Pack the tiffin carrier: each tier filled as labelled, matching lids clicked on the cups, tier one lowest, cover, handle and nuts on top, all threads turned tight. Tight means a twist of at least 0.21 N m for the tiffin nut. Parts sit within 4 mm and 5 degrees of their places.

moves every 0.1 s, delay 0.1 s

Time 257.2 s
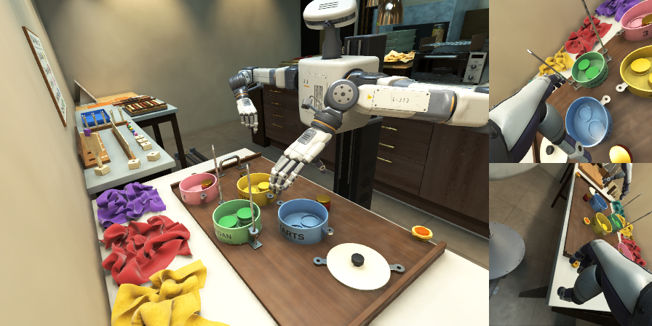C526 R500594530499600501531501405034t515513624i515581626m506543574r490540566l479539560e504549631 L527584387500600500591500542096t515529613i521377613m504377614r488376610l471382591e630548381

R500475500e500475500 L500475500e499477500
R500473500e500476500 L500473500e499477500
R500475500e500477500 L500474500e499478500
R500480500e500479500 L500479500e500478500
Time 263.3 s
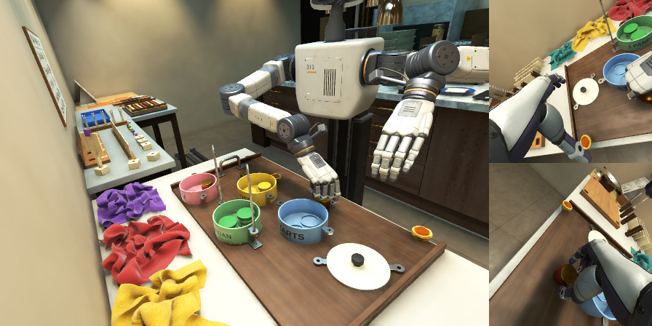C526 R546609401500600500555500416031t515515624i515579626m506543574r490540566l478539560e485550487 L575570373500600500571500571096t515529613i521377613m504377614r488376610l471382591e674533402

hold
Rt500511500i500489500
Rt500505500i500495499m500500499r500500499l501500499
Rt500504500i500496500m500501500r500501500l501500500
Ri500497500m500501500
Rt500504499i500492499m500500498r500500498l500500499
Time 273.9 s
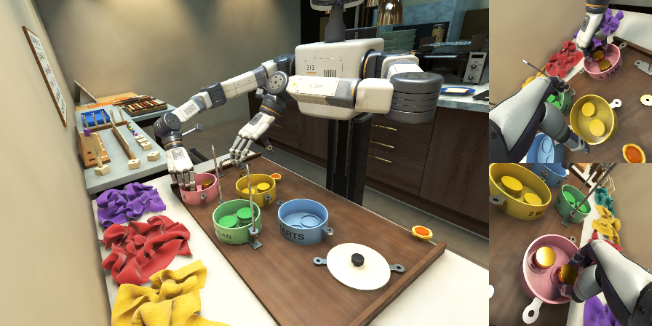C526 R443608434500600500543500410022t515520624i515571625m506544568r490541560l478541554e461552529 L499585426500600500589500545096t514521619i521386618m504384618r488385616l472387596e588538387

L499539500500502501500t501506496r500494496l499496496e502518501
L500532500e502514501
L500522500
L500511500l500499499
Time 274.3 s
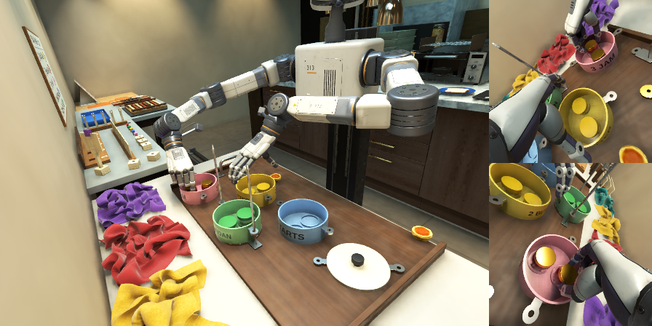C526 R443608434500600500543500410022t515520624i515571625m506544568r490541560l478541554e461552529 L499599426500600500590500543096t515531613i521376612m504376614r488375610l471380590e589545387

L500505500
hold
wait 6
L500507500
L500515500
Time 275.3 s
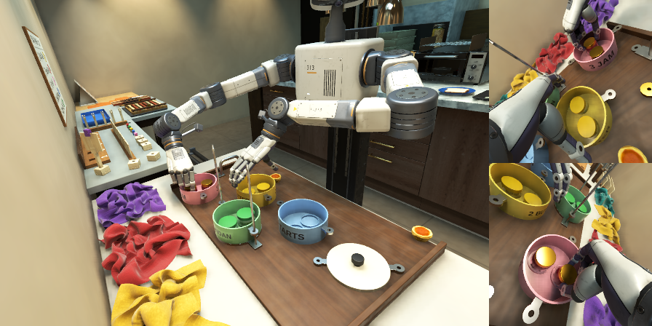C526 R443608434500600500543500410022t515520624i515571625m506544568r490541560l478541554e461552529 L499601426500600500590500543096t515531613i521376612m504376613r488375610l471380589e589547387

L500520500500500499500
L500518500
L500511500
hold
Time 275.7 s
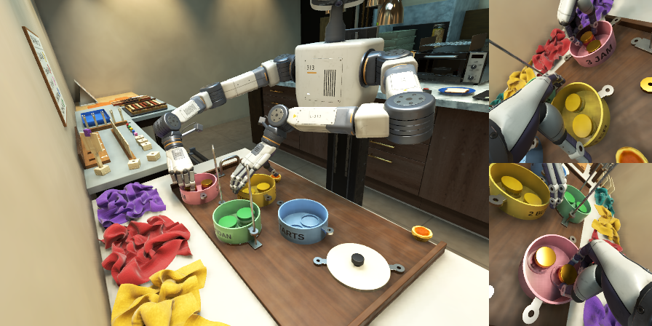C526 R443608434500600500543500410022t515520624i515571625m506544568r490541560l478541554e461552529 L499607426500600500590499543096t515531613i521376612m504376613r488375610l471380589e589550388

hold
hold
Lt500493504i500511508m500512508r500512509l501511510
Lt500488507
Li500512508m500512508r500512508l501512509
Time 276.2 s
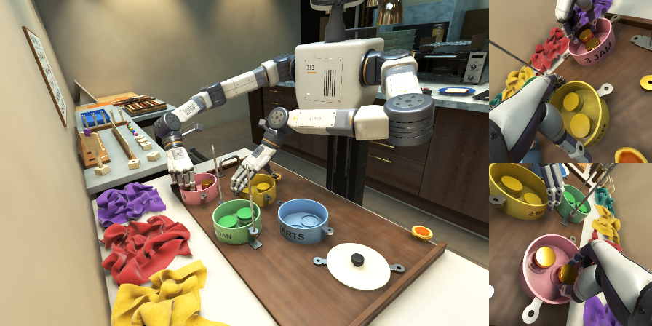C526 R443608434500600500543500410022t515520624i515571625m506544568r490541560l478541554e461552529 L499608426500600500590500543096t515528614i521381616m504381617r488380614l471384594e589551388

Lt500496503i500505503r500509504l501508506
Lt500499500i500504501m500501499r500502501l500501500
Lt500492503i500507502m500502499
Lt500486505i500509503m500503499r500501500
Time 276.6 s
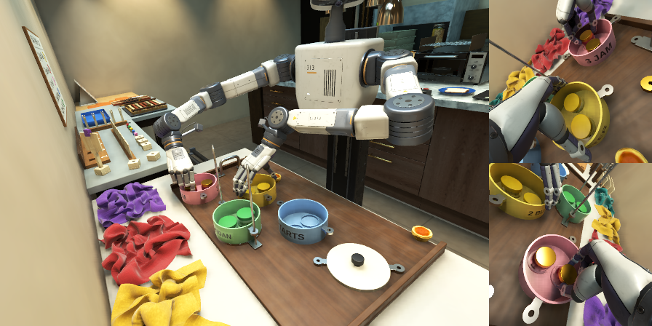C526 R443608434500600500543500410022t515520624i515571625m506544568r490541560l478541554e461552529 L499608426500600500590500543096t515526616i521385618m504385621r488389619l472393601e589551388

Lr500503501
Lt500484505i499513505m500508503l499500500
Lt499485505i499514506
Lm500509503
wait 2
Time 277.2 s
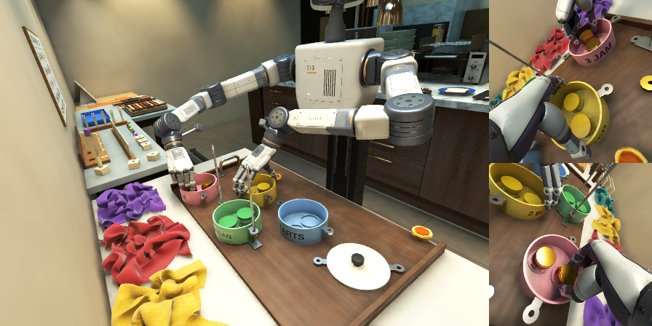C526 R443608434500600500543500410022t515520624i515571625m506544568r490541560l478541554e461552529 L499608426500600500590500543096t516523618i521384619m504385621r487389619l472396603e589551388

L500497500
L500492500500501500500
L500481500
L500470500t497486504m501508502r501503501
L499455500e498475497
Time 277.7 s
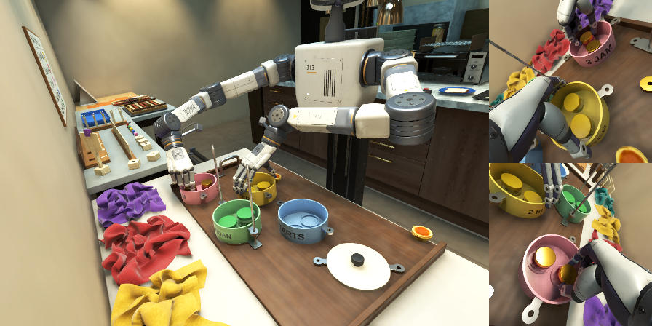C526 R443608434500600500543500410022t515520624i515571625m506544568r490541560l478541554e461552529 L499605426500600500591500542096t516523618i521384619m504385621r487389619l472396603e589549388

L499446498e498467497
L498439497
L499439496
L497438494
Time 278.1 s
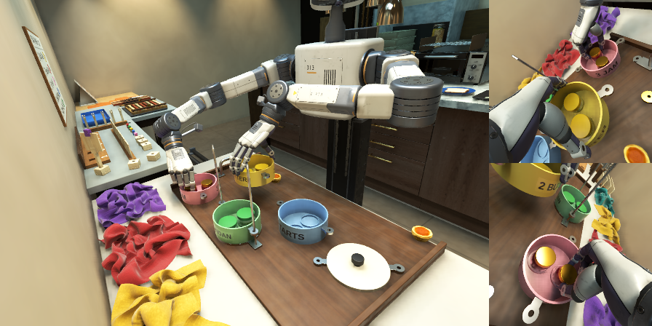C526 R443608434500600500543500410022t515520624i515571625m506544568r490541560l478541554e461552529 L498586425500600500591500542096t516522618i521384619m504385621r487389619l472396602e589539387

L496439491t497487504r501504501l500499499
L495440487e499468503
L494441483499499500500e501467503
L491445476499497500500
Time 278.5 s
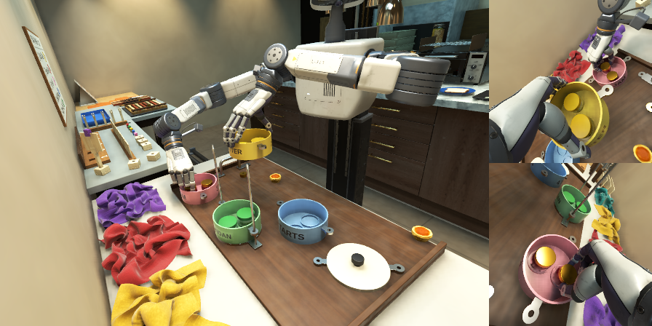C526 R443608434500600500543500410022t515520624i515571625m506544568r490541560l478541554e461552529 L497562422500600500591500542096t515522618i521384619m504385621r487389619l472397603e589527387

L488451469500495500500
L484465459500494499500
L480479450500494500500
L479494445500493500500
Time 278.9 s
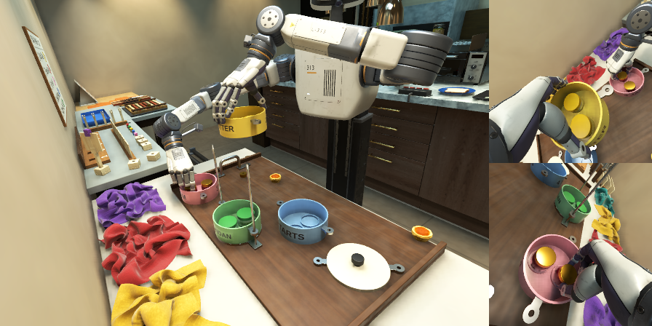C526 R443608434500600500543500410022t515520624i515571625m506544568r490541560l478541554e461552529 L493543410500600500588500547096t515522618i521384619m504385621r488389619l473398604e588518389

L479502444500493500500
L482519454500495500500e495509501
L486534465499497500500t497488504r501505502e497515499
L492539480e500518497
